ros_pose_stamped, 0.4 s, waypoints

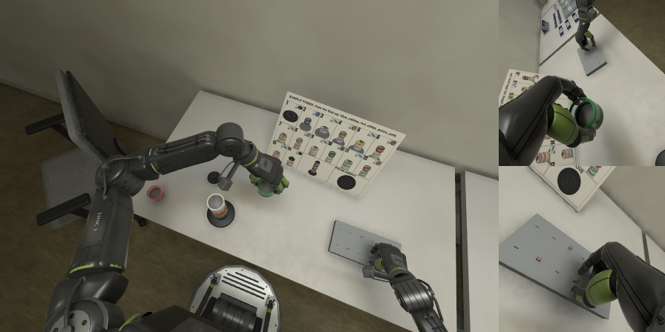R 421 -393 40, 0 1 -100, 100 -2 0, 11, tips 15 28 124, 15 66 125, 6 43 74, -10 40 66, -21 40 59. L 469 28 233, 1 0 -100, -7 100 -1, 50, tips 15 -16 124, 24 -80 125, 6 -81 125, -10 -42 56, -22 -42 51. Base. Camera 224 -10 877, 41 15 -90, 35 -94 0
right_pose: {position: {x: 0.4214, y: -0.3934, z: 0.0397}, orientation: {x: -0.713, y: -0.701, z: -0.002, w: 0.004}}
right_gripper: {position: 0.0113}
right_thumb: {thumb_x: 0.0153, thumb_y: 0.0283, thumb_z: 0.1244}
right_index: {index_x: 0.0155, index_y: 0.0660, index_z: 0.1254}
right_middle: {middle_x: 0.0059, middle_y: 0.0432, middle_z: 0.0736}
right_ring: {ring_x: -0.0097, ring_y: 0.0401, ring_z: 0.0660}
right_little: {little_x: -0.0213, little_y: 0.0395, little_z: 0.0591}
left_pose: {position: {x: 0.4690, y: 0.0276, z: 0.2334}, orientation: {x: -0.033, y: 0.999, z: -0.002, w: 0.006}}
left_gripper: {position: 0.0501}
left_thumb: {thumb_x: 0.0154, thumb_y: -0.0156, thumb_z: 0.1244}
left_index: {index_x: 0.0238, index_y: -0.0802, index_z: 0.1253}
left_middle: {middle_x: 0.0061, middle_y: -0.0812, middle_z: 0.1251}
left_ring: {ring_x: -0.0098, ring_y: -0.0422, ring_z: 0.0560}
left_little: {little_x: -0.0219, little_y: -0.0415, little_z: 0.0511}
base: {forward: 0.0000, left: 0.0000, turn_left: 0.000}

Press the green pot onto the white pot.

right_pose: {position: {x: 0.4215, y: -0.3937, z: 0.0401}, orientation: {x: -0.709, y: -0.705, z: -0.003, w: 0.005}}
right_gripper: {position: 0.0107}
right_thumb: {thumb_x: 0.0154, thumb_y: 0.0288, thumb_z: 0.1244}
right_index: {index_x: 0.0151, index_y: 0.0661, index_z: 0.1250}
right_middle: {middle_x: 0.0058, middle_y: 0.0434, middle_z: 0.0738}
right_ring: {ring_x: -0.0098, ring_y: 0.0401, ring_z: 0.0657}
right_little: {little_x: -0.0217, little_y: 0.0394, little_z: 0.0573}
left_pose: {position: {x: 0.4198, y: 0.1182, z: 0.2488}, orientation: {x: 0.019, y: 1.000, z: -0.001, w: -0.001}}
left_gripper: {position: 0.0352}
left_thumb: {thumb_x: 0.0182, thumb_y: -0.0519, thumb_z: 0.1143}
left_index: {index_x: 0.0221, index_y: -0.0618, index_z: 0.1223}
left_middle: {middle_x: 0.0061, middle_y: -0.0637, middle_z: 0.1211}
left_ring: {ring_x: -0.0108, ring_y: -0.0429, ring_z: 0.0562}
left_little: {little_x: -0.0211, little_y: -0.0406, little_z: 0.0521}
base: {forward: -0.0004, left: -0.0004, turn_left: 0.000}
